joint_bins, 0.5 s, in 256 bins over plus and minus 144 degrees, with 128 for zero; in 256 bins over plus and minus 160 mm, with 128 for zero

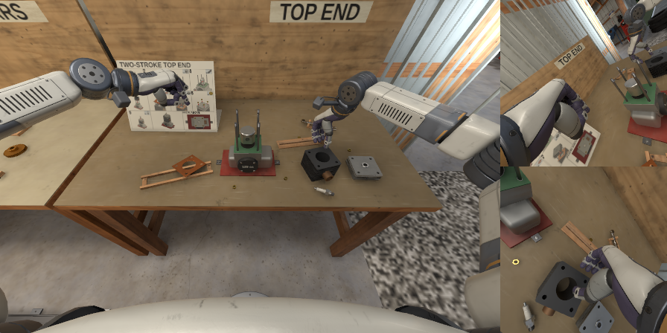R joints 84 45 -86 81 80 -73 20, 622 -263 115, -32 -10 -94, 91 26 -34, 42, tips 15 18 125, 21 75 126, 4 75 125, -13 76 122, -27 78 109. L joints 96 61 -95 94 129 -29 -39, 640 200 267, 31 -39 -87, -55 67 -50, 0, tips 21 -44 80, 17 -48 125, 6 -43 75, -10 -40 67, -23 -39 60. Torso joints 706. Base. Head 0 50. Camera 126 0 572, 64 0 -77, 0 -100 0

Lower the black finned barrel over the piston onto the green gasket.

125 127 128 127 126 131 128 110 128 128 128 128 128 128 128 128 128 128 128 128 128 128 128 128 128 128 128 128 128 128 0 128 128 128 128 128 128 128 128 128 128 128 128 128 128 128 128 128 128 128 128 128
